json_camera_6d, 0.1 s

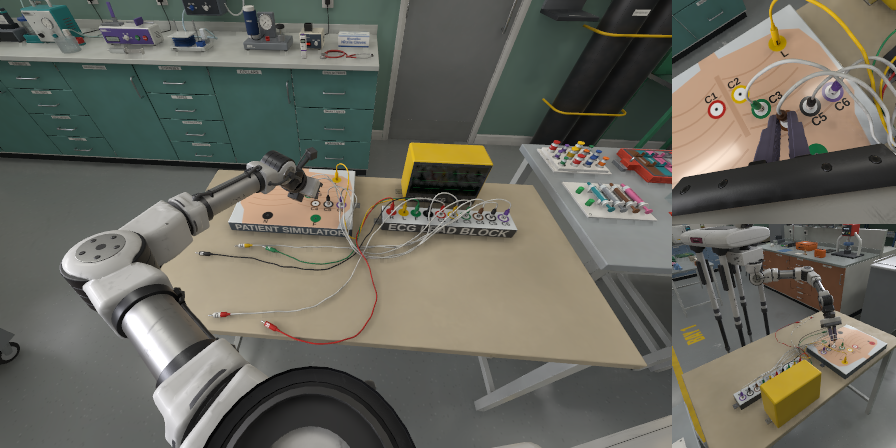R -73 -94 843, 28 16 95, 90 31 -31, 11. Base. Camera 1467, 0 -68 -74
{"arm": {"position": [-0.073, -0.094, 0.843], "rotation": [0.341, -0.938, 0.057, 0.898, 0.308, -0.314], "gripper": 0.011}, "base": [0.000, 0.000, 0.000]}

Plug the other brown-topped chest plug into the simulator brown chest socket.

{"arm": {"position": [-0.072, -0.092, 0.844], "rotation": [0.345, -0.937, 0.058, 0.897, 0.311, -0.313], "gripper": 0.000}, "base": [0.000, 0.000, 0.000]}
